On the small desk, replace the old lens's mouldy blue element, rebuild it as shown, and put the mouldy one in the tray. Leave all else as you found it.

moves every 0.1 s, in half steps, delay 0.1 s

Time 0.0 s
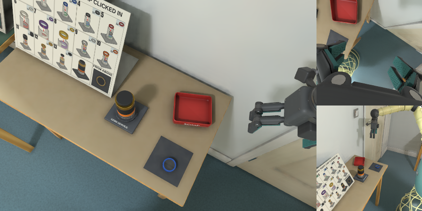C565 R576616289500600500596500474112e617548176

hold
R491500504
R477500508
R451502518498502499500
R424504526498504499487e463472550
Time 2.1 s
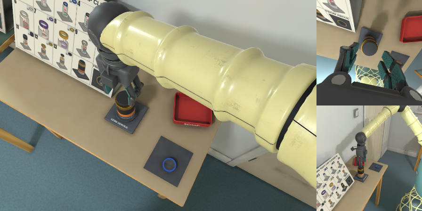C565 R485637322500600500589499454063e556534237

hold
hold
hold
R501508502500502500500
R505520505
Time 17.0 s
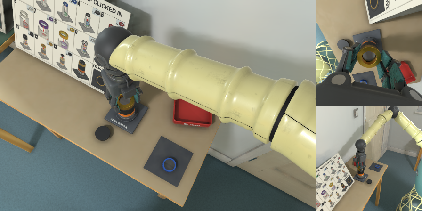C565 R486651323501600500580499561055e568552246

R500500500499392502500e534550514
R500500500498390501500
R500500500498390501500e527548514
R500500500498392501500
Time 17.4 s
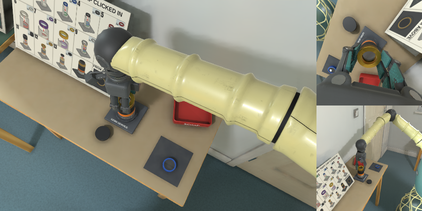C565 R486651323501600501500499600055e577564249

R499500502498392501500e521546512
R499500502496390501500
R499500502496392499500e515542513
R499500502498396499500
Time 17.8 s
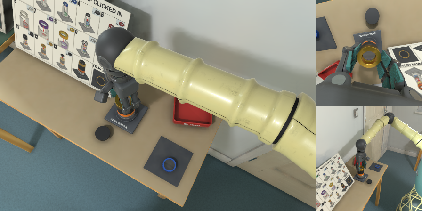C565 R486651322500600501427499569055e581573251

R498500501498396499500e509536511
R498500501498396499500
R498500501500408500500e506530510
R497500503500442500500
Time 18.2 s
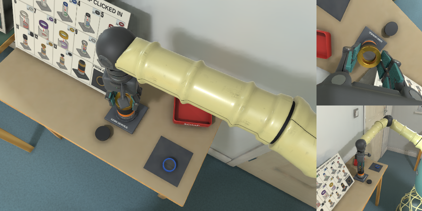C565 R486651322500600500400500501055e584580253

R497502503500472500513
hold
R498502501501504498500
R500498500501530498500e497490497
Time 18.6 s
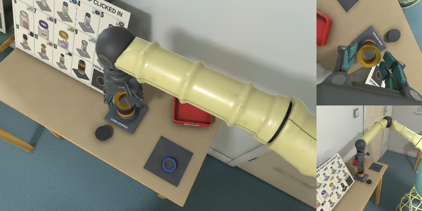C565 R486651323500600500401500489068e584581254

R500498500500556500500
R500500500500582500500e495480495
R498500499500596500500
R498498499502602501500e490468491
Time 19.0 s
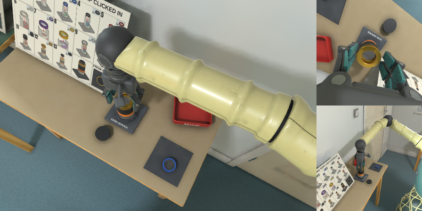C565 R486651323500600500410500544068e582576253

R499498498501604498500
R501500498500604500500e486466492
R500498500500606500500e488470492
R502498501500608500500
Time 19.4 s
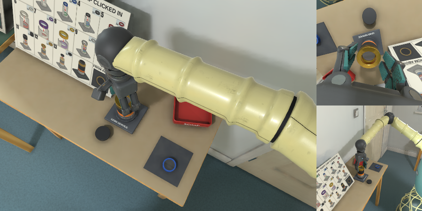C565 R486651323500600500459500591068e580570251

R500500500501608498500e480460490
R498498499501608498500
R500500500500608500500e477458487
R502498501500608500500e477460487
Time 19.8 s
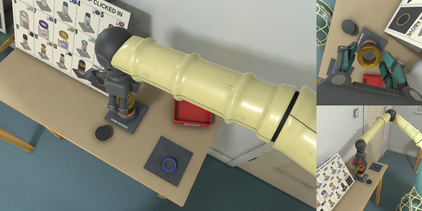C565 R486651323500600500548500588068e574560248

R500500500500608500500
R498498499501608498500e467452485
R498498499501610498500
R500500500500614500500e459452482
